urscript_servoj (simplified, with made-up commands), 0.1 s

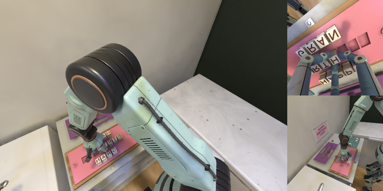R joints -30 34 113 -6 29 5, 369 232 863, -3 0 -100, 87 50 -3, 24, tips 0 -21 145, 16 9 145, -18 10 146. Torso joints 292. Base. Camera 37 165 1544, 56 -39 -73, -57 -82 0
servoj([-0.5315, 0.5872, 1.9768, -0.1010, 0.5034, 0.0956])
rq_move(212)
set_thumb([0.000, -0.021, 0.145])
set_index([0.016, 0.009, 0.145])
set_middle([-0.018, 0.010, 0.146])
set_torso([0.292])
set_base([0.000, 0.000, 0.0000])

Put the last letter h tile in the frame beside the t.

servoj([-0.5320, 0.5874, 1.9777, -0.1016, 0.5016, 0.0963])
rq_move(240)
set_thumb([0.000, -0.016, 0.144])
set_index([0.015, 0.007, 0.144])
set_middle([-0.014, 0.005, 0.144])
